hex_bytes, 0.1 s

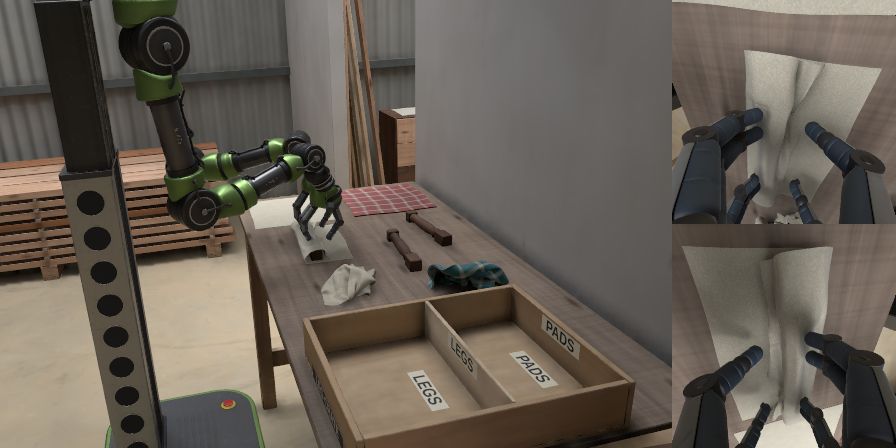R -76 640 1639, -22 97 4, -94 -20 -27, 46, tips 0 -32 146, 12 31 147, -12 31 147. L -100 642 1751, -17 97 -15, 95 20 24, 46, tips 0 32 146, 12 -31 146, -12 -30 147. Base. Camera 685, -2 35 94, 100 4 0

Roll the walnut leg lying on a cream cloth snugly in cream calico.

7FC8138058847F8800A238008008008008008008008008008017EC80077F8007FDA25800800800800800800800800800800800800
